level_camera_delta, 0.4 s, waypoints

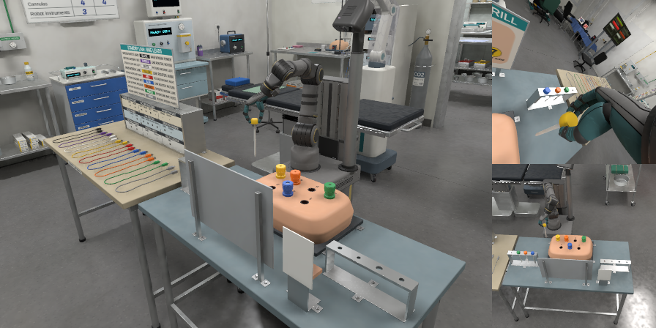R 15 407 1344, -1 100 0, -97 -1 25, 23, tips 13 20 105, 20 55 105, 5 56 105. Base. Camera 757, -2 40 92, 100 4 0

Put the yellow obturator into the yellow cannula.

R605506464500507499485t502516496i499491497m500493498 B500500500
